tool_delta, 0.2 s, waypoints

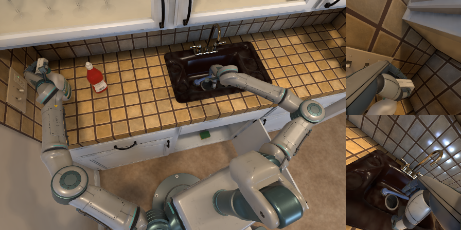R 269 845 591, 3 100 3, -6 -3 100, 65, tips 15 8 122, 21 87 123, 4 88 123, -12 88 120, -28 89 104. L -513 688 521, -2 34 94, 100 -5 4, 22, tips 17 -37 125, 23 -73 124, 4 -74 122, -13 -96 119, -28 -95 102. Camera 1863, 6 91 40, 100 -7 0

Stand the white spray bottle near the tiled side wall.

R500501500500500499501t500499500i500501500m500500500r500500500l500501500 L499499500500500500554t498531497i499478498m500474500r500493501l500493497
